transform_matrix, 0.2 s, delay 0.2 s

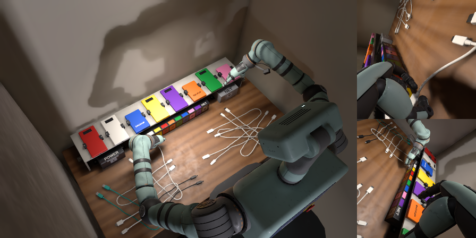R 498 -268 1046, 8 -2 -100, 25 97 0, 61, tips 13 -11 103, 13 89 104, 5 37 62. L 525 140 827, 31 0 -95, 0 100 0, 10, tips 19 -24 90, 15 -56 92, 5 -37 56. Base. Camera -61 446 2074, 44 -32 -84, -56 -83 2
right matrix: -0.965 0.250 0.082 0.498 0.250 0.968 -0.020 -0.268 -0.084 0.002 -0.996 1.046; gripper: 0.061; thumb: 0.013 -0.011 0.103; index: 0.013 0.089 0.104; middle: 0.005 0.037 0.062
left matrix: -0.951 -0.001 0.310 0.525 -0.002 1.000 -0.002 0.140 -0.310 -0.002 -0.951 0.827; gripper: 0.010; thumb: 0.019 -0.024 0.090; index: 0.015 -0.056 0.092; middle: 0.005 -0.037 0.056
base: 0.000 0.000 0.000

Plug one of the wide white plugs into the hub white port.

right matrix: -0.965 0.250 0.082 0.498 0.250 0.968 -0.019 -0.267 -0.084 0.002 -0.996 1.046; gripper: 0.060; thumb: 0.013 -0.010 0.103; index: 0.014 0.089 0.104; middle: 0.005 0.037 0.063
left matrix: -0.951 -0.001 0.309 0.525 -0.002 1.000 -0.002 0.140 -0.309 -0.003 -0.951 0.827; gripper: 0.005; thumb: 0.015 -0.029 0.091; index: 0.016 -0.050 0.092; middle: 0.005 -0.036 0.063
